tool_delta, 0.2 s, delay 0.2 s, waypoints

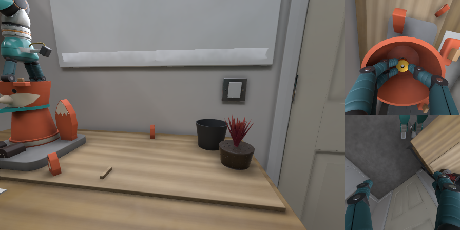R 317 -180 26, 0 100 0, -69 0 72, 126, tips 0 -75 146, 12 74 147, -12 74 147. L -433 41 484, -2 100 0, -2 0 -100, 19, tips 0 20 145, 12 -17 146, -12 -16 146. Base. Head 46 13. Camera 227, 0 22 97, 100 0 0

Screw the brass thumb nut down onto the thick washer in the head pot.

R500500499500500500500 L500500497500500500493t500495499i500503499m500502499 B500500500 E499500
